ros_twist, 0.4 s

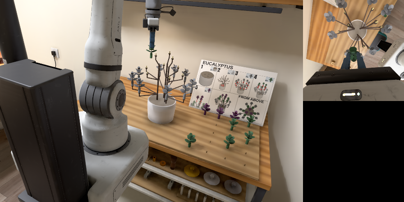R 505 59 1246, 0 -1 -100, -87 -49 1, 19. Base. Camera -368 -353 1466, 80 36 -48, 44 -90 5

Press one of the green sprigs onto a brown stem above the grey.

twist: {linear: {x: -0.014, y: 0.033, z: -0.064}, angular: {x: -0.01, y: 0.00, z: 0.03}}
gripper: {position: 0.000}
cmd_vel: {linear: {x: 0.000, y: 0.000}, angular: {z: 0.000}}
